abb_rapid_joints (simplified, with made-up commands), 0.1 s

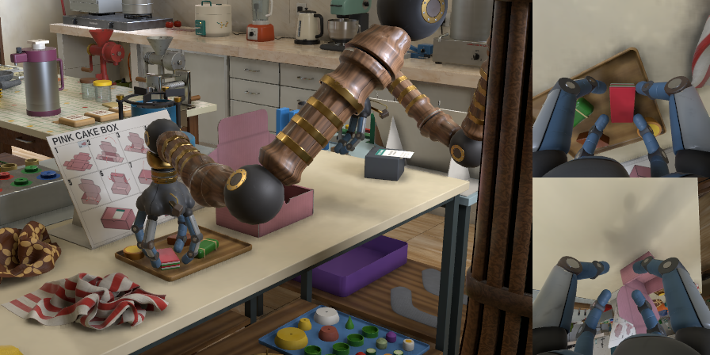R joints 41 20 -29 109 42 -116 -84, 635 -271 166, 15 44 -88, -9 90 43, 65, tips 0 -42 179, 42 0 179, 0 43 179, -42 0 179. L joints 70 43 -87 97 43 -97 -50, 621 387 30, 0 0 -100, -31 95 0, 78, tips 0 49 178, 49 0 179, 0 -49 178, -48 0 179. Torso joints 443. Base. Camera -674 1507 734, 63 -72 -29, -75 -66 0
T_ROB_R: MoveAbsJ [40.9,19.7,-28.9,108.6,42.1,-115.6,-84.2], v10, fine, tool0;
T_ROB_R: g_MoveTo 65.3;
T_ROB_R: Set_thumb [0.0,-42.3,179.0];
T_ROB_R: Set_index [41.9,-0.1,178.8];
T_ROB_R: Set_middle [0.3,42.6,178.5];
T_ROB_R: Set_ring [-41.9,-0.2,179.1];
T_ROB_L: MoveAbsJ [70.4,43.1,-87.2,96.9,43.2,-96.5,-49.9], v10, fine, tool0;
T_ROB_L: g_MoveTo 77.8;
T_ROB_L: Set_thumb [0.0,48.7,178.3];
T_ROB_L: Set_index [48.8,-0.2,178.6];
T_ROB_L: Set_middle [0.0,-48.7,177.8];
T_ROB_L: Set_ring [-48.2,-0.1,178.7];
Set_torso [443.1];
Set_base [0.0,0.0,0.0];

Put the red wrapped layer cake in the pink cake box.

T_ROB_R: g_MoveTo 65.5;
T_ROB_R: Set_thumb [0.0,-42.6,178.9];
T_ROB_R: Set_index [42.0,-0.1,178.8];
T_ROB_R: Set_middle [0.3,42.7,178.5];
T_ROB_R: Set_ring [-41.8,-0.3,179.0];
T_ROB_L: MoveAbsJ [70.4,42.8,-87.4,96.5,42.9,-96.1,-50.1], v40, fine, tool0;
T_ROB_L: g_MoveTo 81.6;
T_ROB_L: Set_thumb [0.0,50.4,178.6];
T_ROB_L: Set_index [50.7,-0.2,178.9];
T_ROB_L: Set_middle [0.0,-50.5,178.2];
T_ROB_L: Set_ring [-50.9,-0.1,179.1];
